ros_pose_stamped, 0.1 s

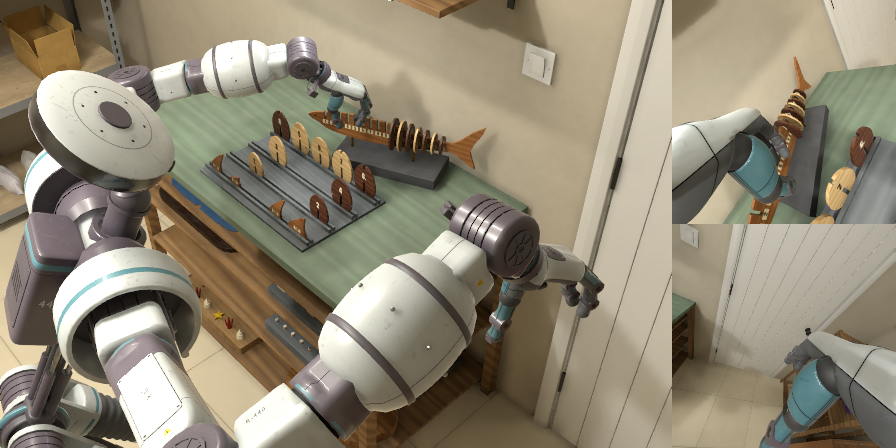R 616 -560 516, 0 0 -100, 100 0 0, 119, tips 21 -14 152, 30 130 154, 6 130 155. L 801 501 177, 5 12 -99, -99 17 -3, 31, tips 21 -32 153, 30 -84 154, 6 -84 154. Base. Camera 57 -1144 1360, 29 70 -65, 91 -41 -3
right_pose: {position: {x: 0.6158, y: -0.5599, z: 0.5161}, orientation: {x: -0.707, y: -0.707, z: 0.000, w: 0.000}}
right_gripper: {position: 0.1190}
right_thumb: {thumb_x: 0.0213, thumb_y: -0.0136, thumb_z: 0.1519}
right_index: {index_x: 0.0300, index_y: 0.1296, index_z: 0.1536}
right_middle: {middle_x: 0.0057, middle_y: 0.1303, middle_z: 0.1545}
left_pose: {position: {x: 0.8014, y: 0.5008, z: 0.1772}, orientation: {x: -0.646, y: 0.761, z: 0.028, w: 0.057}}
left_gripper: {position: 0.0313}
left_thumb: {thumb_x: 0.0213, thumb_y: -0.0322, thumb_z: 0.1532}
left_index: {index_x: 0.0303, index_y: -0.0838, index_z: 0.1544}
left_middle: {middle_x: 0.0060, middle_y: -0.0840, middle_z: 0.1544}
base: {forward: 0.0000, left: 0.0000, turn_left: 0.000}

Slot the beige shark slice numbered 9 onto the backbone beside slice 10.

right_pose: {position: {x: 0.6159, y: -0.5598, z: 0.5162}, orientation: {x: -0.707, y: -0.707, z: 0.000, w: 0.000}}
left_pose: {position: {x: 0.7822, y: 0.5104, z: 0.1696}, orientation: {x: -0.706, y: 0.704, z: 0.042, w: 0.064}}
left_gripper: {position: 0.0321}
left_thumb: {thumb_x: 0.0214, thumb_y: -0.0324, thumb_z: 0.1535}
left_index: {index_x: 0.0303, index_y: -0.0837, index_z: 0.1544}
left_middle: {middle_x: 0.0060, middle_y: -0.0836, middle_z: 0.1545}
base: {forward: -0.0001, left: -0.0001, turn_left: 0.000}
